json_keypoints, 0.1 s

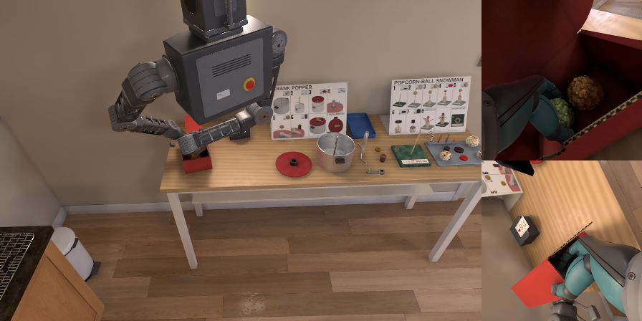R 261 40 203, 96 -26 -14, -23 -36 -91, 32, tips 15 19 124, 21 67 125, 3 67 125, -13 68 121. L 360 21 17, 9 -5 -99, 35 94 -1, 62, tips 14 -10 124, 21 -86 125, 4 -87 125, -12 -88 122. Base. Camera -943 488 1221, 63 -36 -69, -54 -84 -6
{"right": {"points": [146.4, 70.7, 219.7, 267.0, 48.8, 227.0, 255.2, 30.2, 179.6], "thumb": [15.4, 19.5, 123.6], "index": [21.2, 66.7, 125.1], "middle": [3.4, 66.8, 124.7], "ring": [-12.7, 67.6, 121.4]}, "left": {"points": [349.5, 26.4, 136.8, 374.9, 59.2, 17.1, 346.1, -17.3, 17.9], "thumb": [14.5, -9.9, 123.9], "index": [21.1, -86.4, 125.2], "middle": [3.8, -87.0, 125.3], "ring": [-12.3, -88.4, 121.8]}, "base": [0.0, 0.0, 0.000]}

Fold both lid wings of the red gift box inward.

{"right": {"points": [144.2, 70.4, 219.8, 263.2, 45.8, 220.2, 254.6, 32.5, 186.3], "thumb": [15.4, 25.5, 123.6], "index": [21.4, 67.0, 125.0], "middle": [4.2, 67.5, 124.7], "ring": [-12.5, 67.0, 121.4]}, "left": {"points": [348.3, 28.4, 131.1, 374.5, 63.4, 11.5, 344.8, -16.3, 11.9], "thumb": [15.3, -7.1, 124.1], "index": [20.6, -86.5, 125.5], "middle": [3.9, -86.9, 125.2], "ring": [-12.3, -88.6, 121.8]}, "base": [-0.1, -0.1, 0.000]}
